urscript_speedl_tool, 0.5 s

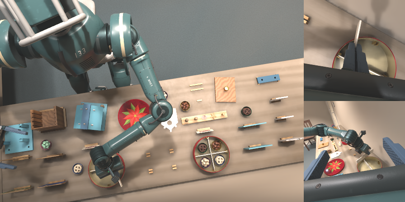R -477 811 -12, 97 9 -22, -22 -1 -98, 110. L -166 1083 -130, 21 87 -45, -91 0 -42, 2. Base. Camera 1182, 0 98 20, 100 0 0

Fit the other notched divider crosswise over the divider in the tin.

speedl(in_tool([0.000, 0.000, 0.000, 0.00, 0.00, 0.00]), a=5) # right
rq_move(0) # right
speedl(in_tool([-0.040, 0.098, -0.004, -0.25, 0.00, 0.44]), a=5) # left
rq_move(255) # left
set_base([0.000, 0.000, 0.000])
